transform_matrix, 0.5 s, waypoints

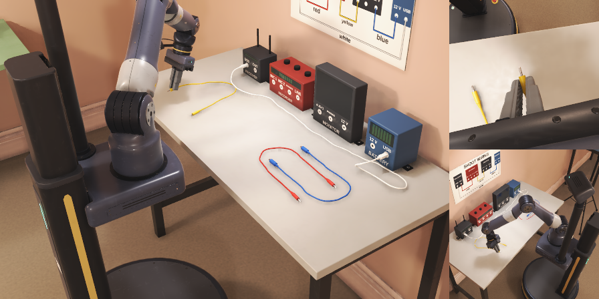R 360 384 871, -36 -6 -93, -17 98 0, 8. Base. Camera -346 -1253 1797, 40 72 -56, 86 -51 -5
matrix: -0.915 -0.174 -0.364 0.360 -0.162 0.985 -0.062 0.384 0.369 0.002 -0.929 0.871; gripper: 0.008
base: 0.000 0.000 0.000

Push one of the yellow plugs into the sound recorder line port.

matrix: -0.848 0.403 -0.344 0.407 0.373 0.915 0.153 0.337 0.377 0.001 -0.926 0.882; gripper: 0.000
